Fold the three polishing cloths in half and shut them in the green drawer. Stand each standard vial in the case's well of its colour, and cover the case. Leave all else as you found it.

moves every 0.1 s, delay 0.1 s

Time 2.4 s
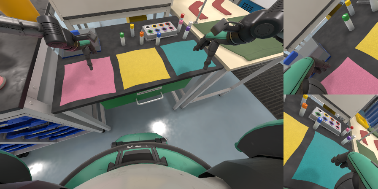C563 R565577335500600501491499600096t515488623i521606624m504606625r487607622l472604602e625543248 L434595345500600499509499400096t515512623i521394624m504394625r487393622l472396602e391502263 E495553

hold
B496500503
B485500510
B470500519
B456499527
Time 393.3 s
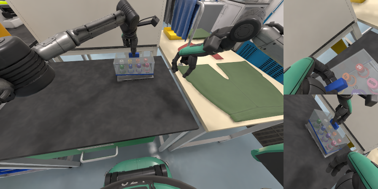C552 R543569334501600500439500579033t515523624i524571625m506571625r490540566l479540559e619549264 L488574378502600501513501401012t513468624i523442626m506440625r490457556l478458551e434535289 E492542

hold
hold
Lt505470488
hold
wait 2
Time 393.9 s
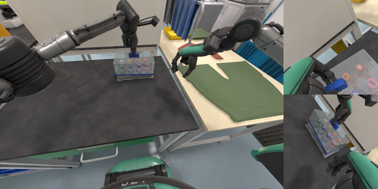C552 R543569334501600500439500579033t515523624i524571625m506571625r490540566l479540559e619549264 L488574378502600501513501401012t513468624i523442626m505440625r490457556l478458551e434535289 E492542

hold
Lt505472489i498516493r500499500
Lt505475491i498515494m500511495
Lt505477492i498514495
Lt504478493i498512496m500509496
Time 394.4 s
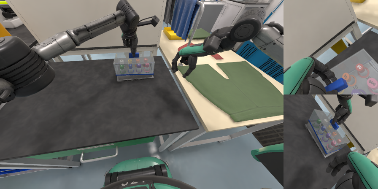C552 R543569334501600500439500579033t515523624i524571625m506571625r490540566l479540559e619549264 L488574378502600501513501401012t513468624i524442626m506440625r490457556l478458551e434535289 E492542

Lt504479493
Lt504480493i498511495m500508496
Lt504481494i498511496
Lm499508497
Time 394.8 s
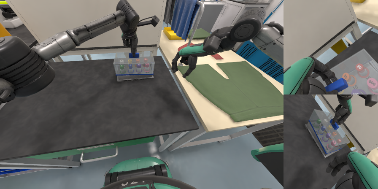C552 R543569334500600500439500579033t515523624i524571625m506571625r490540566l479540559e619549264 L488574378502600501513501401013t514469624i524442626m507440625r490457556l478458551e434535289 E492542

Lt503482494
hold
Lm500507497
hold
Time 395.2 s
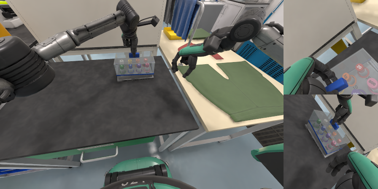C552 R543569334501600500439500579033t515523624i524571625m506571625r490540566l479540559e619549264 L488574378502600501513501401013t515469624i525442626m506440625r490457556l478458551e434535289 E492542

hold
Lt503482494
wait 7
Lt504482494
hold
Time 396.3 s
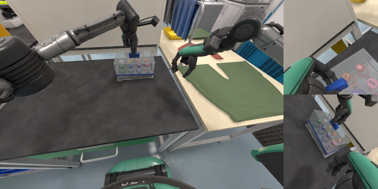C552 R543569334501600500439500579033t515523624i524571625m506571625r490540566l479540559e619549264 L488574378502600501513501401013t515469625i525442626m507440625r490457556l478458551e434535289 E492542

hold
hold
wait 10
L500498500500499499500
hold
